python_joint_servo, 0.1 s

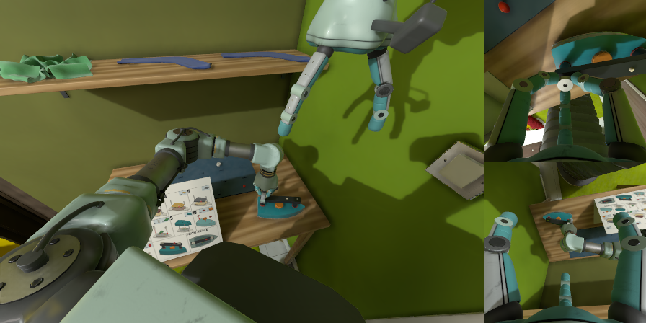R joints 160 -2 -132 83 -43 98 108, 383 24 587, 0 0 -100, 0 100 0, 142, tips 0 -82 147, 71 41 147, -71 41 147. L joints 75 27 -94 92 105 -96 -134, 504 120 117, 0 0 -100, 65 -76 0, 22, tips 0 19 146, 16 -10 146, -17 -10 146. Torso joints 432. Base. Camera 100 36 716, 65 30 -70, 42 -91 0
right.servo_j([2.786, -0.039, -2.312, 1.450, -0.759, 1.707, 1.892])
right.gripper.move(0.142)
right.move_thumb(0.000, -0.082, 0.147)
right.move_index(0.071, 0.041, 0.147)
right.move_middle(-0.071, 0.041, 0.147)
left.servo_j([1.306, 0.477, -1.639, 1.608, 1.828, -1.667, -2.340])
left.gripper.move(0.022)
left.move_thumb(0.000, 0.019, 0.146)
left.move_index(0.016, -0.010, 0.146)
left.move_middle(-0.017, -0.010, 0.146)
torso.move(0.432)
base.move(0.000, 0.000, 0.000)

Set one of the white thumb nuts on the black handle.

right.servo_j([2.787, -0.039, -2.312, 1.451, -0.758, 1.706, 1.893])
left.servo_j([1.312, 0.479, -1.641, 1.616, 1.834, -1.669, -2.326])
left.gripper.move(0.028)
left.move_thumb(0.000, 0.023, 0.146)
left.move_index(0.020, -0.012, 0.146)
left.move_middle(-0.020, -0.011, 0.146)
